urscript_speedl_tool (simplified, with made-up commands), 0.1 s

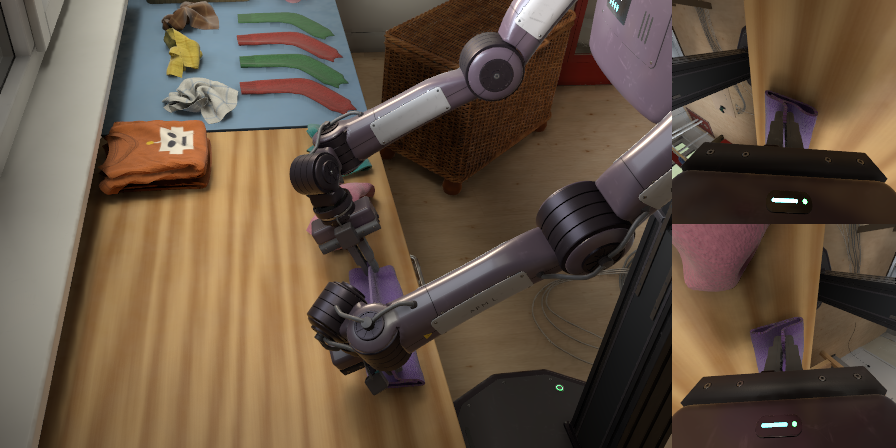R 84 921 967, 48 87 -15, 88 -47 12, 4. L 111 921 745, 43 86 27, -88 47 -11, 3. Base. Camera 1717, 2 65 76, 100 -3 0

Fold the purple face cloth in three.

right: speedl(in_tool([-0.003, -0.020, -0.007, 0.00, 0.00, 0.00]), a=5)
right: rq_move(255)
left: speedl(in_tool([-0.007, 0.014, -0.010, 0.00, 0.00, 0.00]), a=5)
left: rq_move(255)
set_base([0.000, 0.000, 0.00])
